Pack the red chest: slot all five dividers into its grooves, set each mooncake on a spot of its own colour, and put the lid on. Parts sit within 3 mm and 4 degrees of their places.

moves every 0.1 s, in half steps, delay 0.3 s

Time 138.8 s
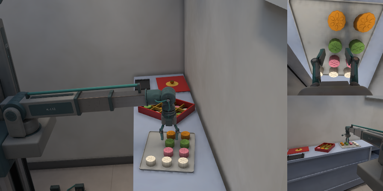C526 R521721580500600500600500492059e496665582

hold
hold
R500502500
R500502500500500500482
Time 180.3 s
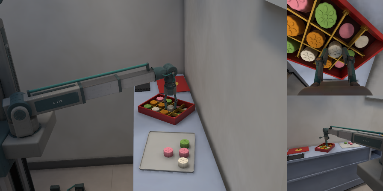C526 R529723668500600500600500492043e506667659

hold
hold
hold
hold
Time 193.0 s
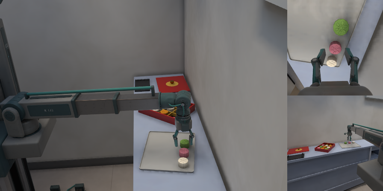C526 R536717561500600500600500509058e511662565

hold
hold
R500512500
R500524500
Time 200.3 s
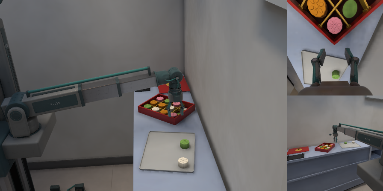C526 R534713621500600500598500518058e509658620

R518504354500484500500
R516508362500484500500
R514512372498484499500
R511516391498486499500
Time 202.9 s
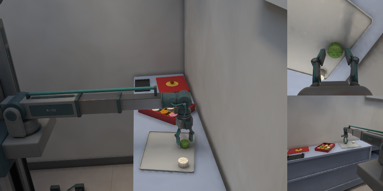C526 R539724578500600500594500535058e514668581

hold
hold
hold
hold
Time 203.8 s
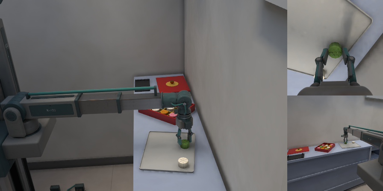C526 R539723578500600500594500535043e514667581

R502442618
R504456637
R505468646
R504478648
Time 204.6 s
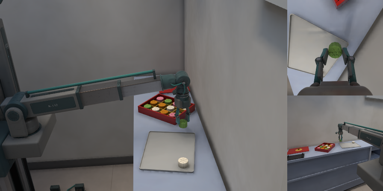C526 R540708609500600500594500535043e515654610

R503500649
R502506642500500500500
R502510633
R503518612
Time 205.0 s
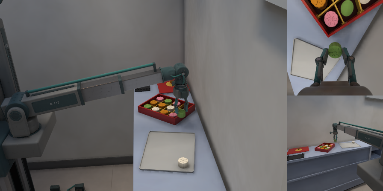C526 R540707633500600500594500534043e516653631

R502522589
R502524558
R501522531
R500516513
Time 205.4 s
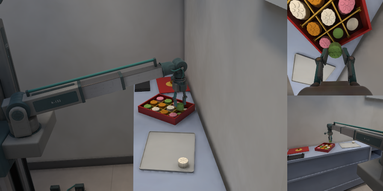C526 R541709653500600500594500534043e517655648

R500510504
hold
R500502500
hold
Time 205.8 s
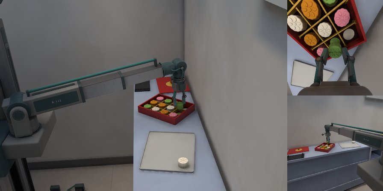C526 R541712658500600500594500534043e517657651

hold
R500512500
R498526499
R498542499
R500548500
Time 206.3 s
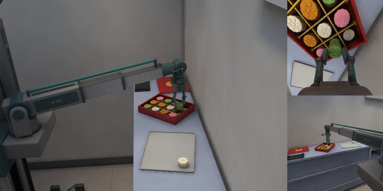C526 R541713658500600500594500534043e517658651

R500544500
R500538500
R500526500
R500516500
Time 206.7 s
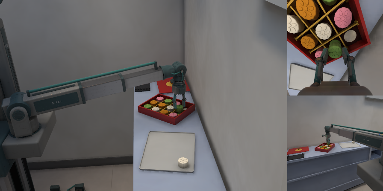C526 R541719658500600500594500534043e517664651

hold
R500504500500500500508
hold
hold
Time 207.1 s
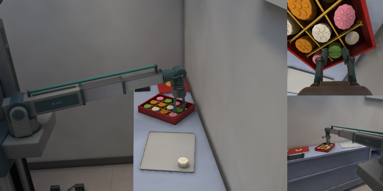C526 R541723658500600500594500534043e517667651

hold
hold
hold
hold
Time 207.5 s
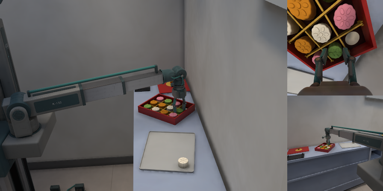C526 R541723658500600500594500534051e517667651

hold
R500486500
R501472494500500500507
R498458466500494500500
R495452431500488500500
R490460394500476500500
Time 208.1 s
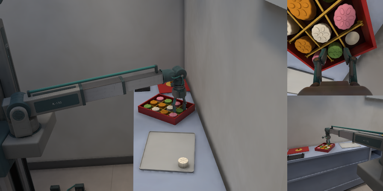C526 R541721658500600500594500535052e517666651

R488470371500466500500
R486480359500458500500
R489484354500454500500
R488488351500452500500
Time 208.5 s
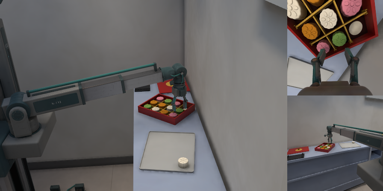C526 R540715645500600500590500544058e516660639

R488492351500450500500
R486494350500450500500
R486496350497450501500
R486496350497450501500
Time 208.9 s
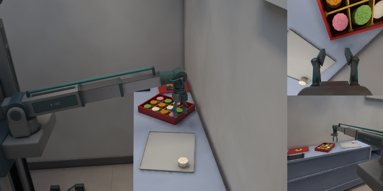C526 R538713622500600501576500565058e513658619

R488498351498450499500
R488500351500448500500
R488500351500448500500
R488502351500450500500
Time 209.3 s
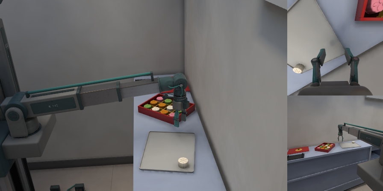C526 R536712599500600500556500583058e511658598

R488502351500450500500
R486504350498450499500
R488506351498450499500
R486510359497450501500
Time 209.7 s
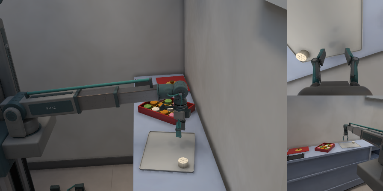C526 R534712575500600501531499595058e509658578

R489512369499454502500
R490514389499460502500
R493516411500468500500
R495518440
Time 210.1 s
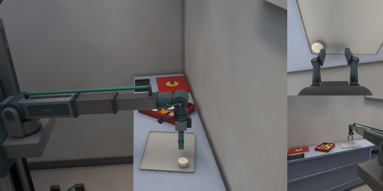C526 R532714553500600500505500600058e508659558

R496518465
R499514484498496499500
hold
R501504498
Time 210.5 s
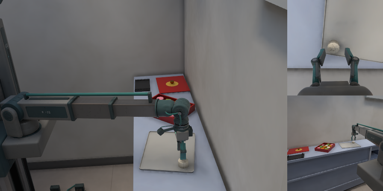C526 R531717541500600500491499600058e507661548

R500502500
hold
hold
R502514501
R504526502
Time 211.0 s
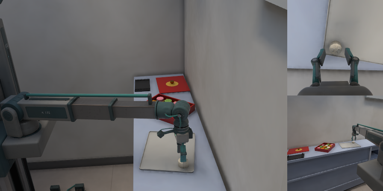C526 R531717540500600500490500600058e507662547

R504534502
R502534501
R500526500
R500518500
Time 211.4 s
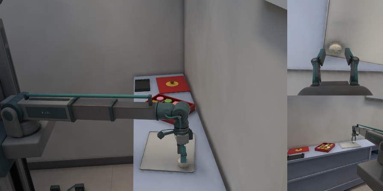C526 R532720541500600500490500600058e508665548

hold
hold
hold
R500500500500500500483
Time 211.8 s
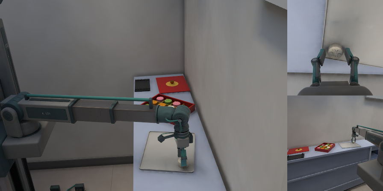C526 R532724541500600500490500600058e508668548

hold
hold
hold
hold
hold
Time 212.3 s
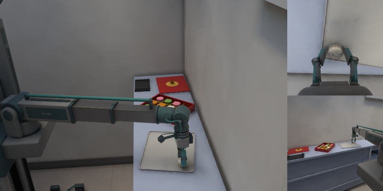C526 R532724541500600500490500600046e508668548

hold
hold
R500486500
R500470504
R503448526
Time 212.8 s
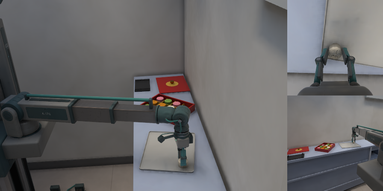C526 R532724541500600500490500600043e508668548

R509436557
R513438594
R518450623
R519462639
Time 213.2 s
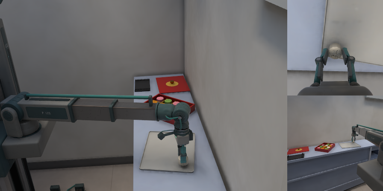C526 R532716545500600500490500600043e508662550

R519472648
R520480651
R520484651
R522486652
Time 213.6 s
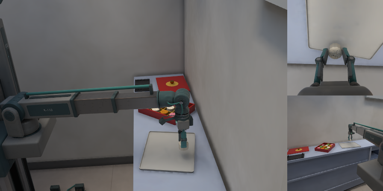C526 R535710567500600499490501600043e510656568

R522486652
R522488652
R520490651
R520494651
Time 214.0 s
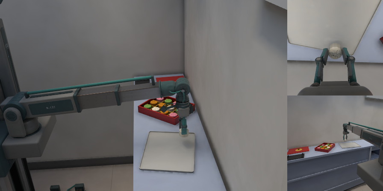C526 R538708587500600499490501600043e513654589

R520494651
R522496652
R521496653
R521500653502502501500
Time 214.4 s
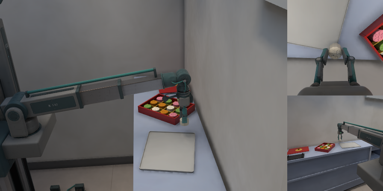C526 R542707611500600499490501600043e517653609

R519502652
R520504651
R520504651
R519508644
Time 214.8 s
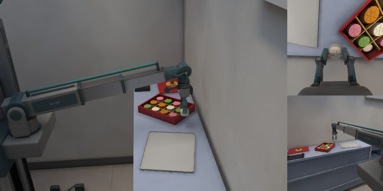C526 R545707638500600500491500600043e521653630

R519512635
R515516613
R512520592
R508520559
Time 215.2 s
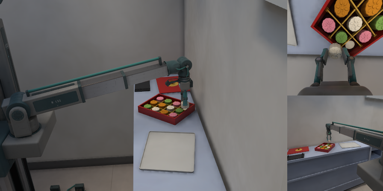C526 R548708657500600500491500600043e524654651

R504520535
R502516514
hold
hold
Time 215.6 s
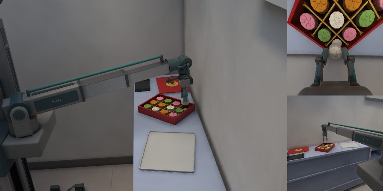C526 R549712669500600500491500600043e526656661

hold
R500500500
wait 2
R500512500
R500526500
R500542500
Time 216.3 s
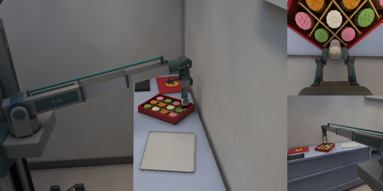C526 R550712670500600500491500600043e526658662

R500548500
R500546500
R500538500
R500526500
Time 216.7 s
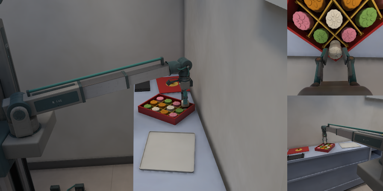C526 R550717670500600500491500600043e526662662

R500514500
R500508500
R500504500500500500508
hold
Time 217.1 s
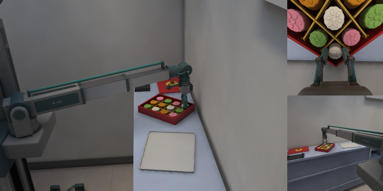C526 R550723670500600500491500600043e526667662

hold
hold
hold
hold
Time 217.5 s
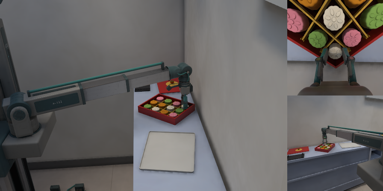C526 R550723670500600500491500600050e526667662

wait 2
R500488500
R500474500
R500458500
R500452500
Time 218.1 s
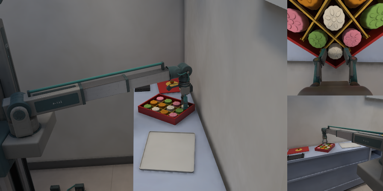C526 R550722670500600500491500600051e526667662

R500460500
hold
hold
hold
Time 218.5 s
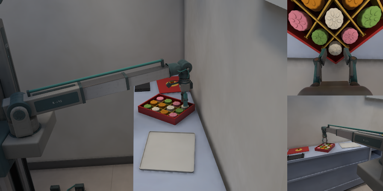C526 R550716670500600500491500600051e526661662

hold
B500501500
B500510500
B500525500
B500540500
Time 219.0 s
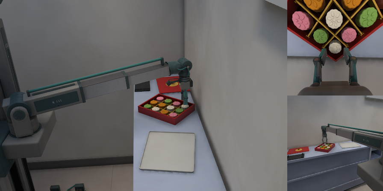C526 R550715670500600500491500600051e526660662

B500549500
B501549500
B501539500
B500522501
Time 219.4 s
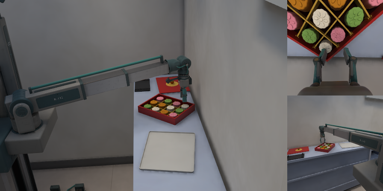C526 R549715684500600500491500600051e526660676

hold
hold
hold
hold
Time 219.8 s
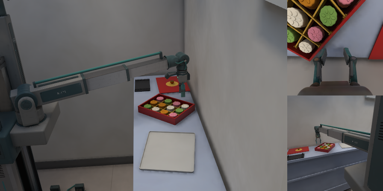C526 R549715696500600500491500600051e526660688

hold
hold
R498500514500500500493
R496500533
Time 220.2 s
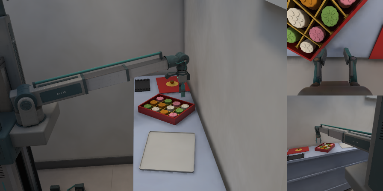C526 R549715695500600500491500600051e526660687

R493498567500502500500
R489496599
R484492623500504500500
R481490639
R481488645500504500500
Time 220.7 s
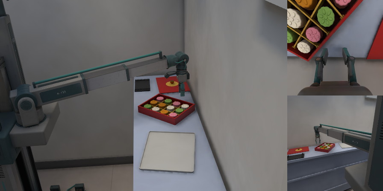C526 R548715701500600500492500600044e525660694

R481488650
R481490650500504500500
R481492650
R481496650500504500500
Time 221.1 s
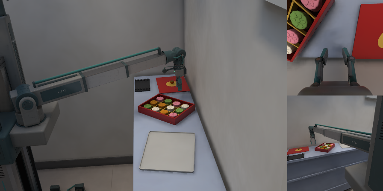C526 R546714722500600500493500600044e523658714

R482498648
R482504642502504501500
R484512629
R485524608
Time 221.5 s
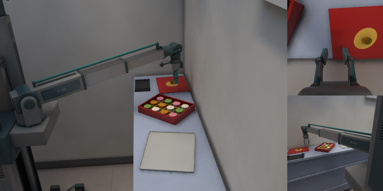C526 R543712746500600499495501600044e521657736

R488532583500502500500
R494532550
R496528527
R499520511
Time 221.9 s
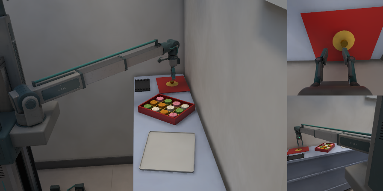C526 R540715767499600500497500600044e520660753

hold
hold
hold
hold
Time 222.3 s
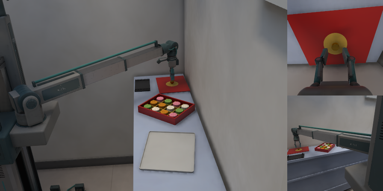C526 R540719770499600500497500600044e520663756

hold
R500510500
R498522499
R498536499
R498544499
R500540500
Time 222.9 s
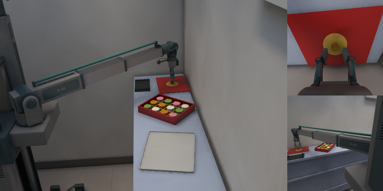C526 R540720770499600500497500600044e520664756

R500530500
R500518500
hold
hold
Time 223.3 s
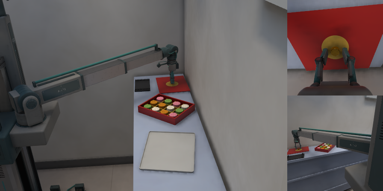C526 R539726770499600500497500600044e520670756

R500500500500500500460
R500500500500500500460
R500500500500500500460
R500500500500500500465
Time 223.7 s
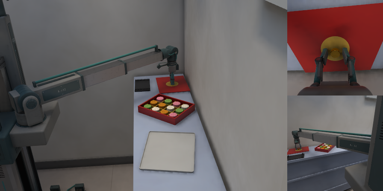C526 R539727770499600500497500600040e520671756

hold
hold
hold
hold
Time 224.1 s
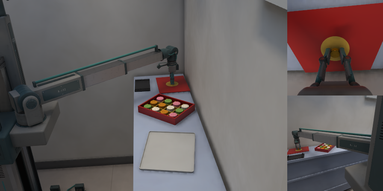C526 R539727770499600500497500600027e520671756

R500486500
R500468500
R499434493
R496408480500498500500
R488410446500494500500
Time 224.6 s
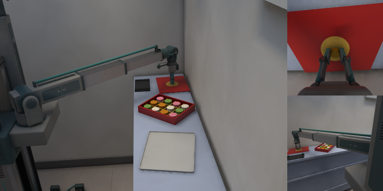C526 R539725770499600500497500600027e519670756

R478430406500486500500
R468454375500478500500
R462470359500472500500
R462478354500466500500
